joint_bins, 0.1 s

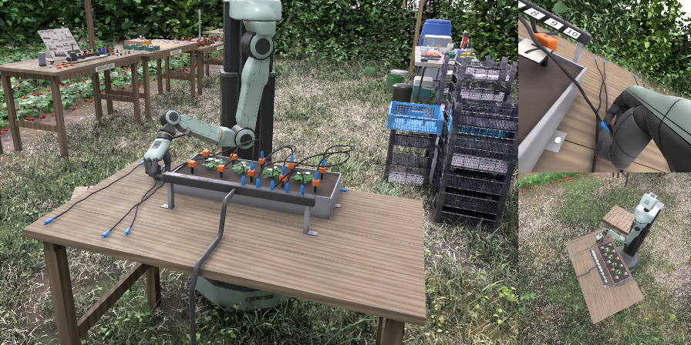R joints 80 3 112 31 -86 -30, 291 -427 770, 16 8 -98, 76 -65 7, 3, tips 22 40 129, 24 72 131, 8 52 89, -13 49 79. Torso joints 565. Base. Camera 2024 -427 1507, -90 21 -38, 21 98 3

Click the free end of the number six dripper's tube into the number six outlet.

128 128 128 128 128 128 0 128 128 128 127 127 128 128 128 128 128 128 128 128 128 128 128
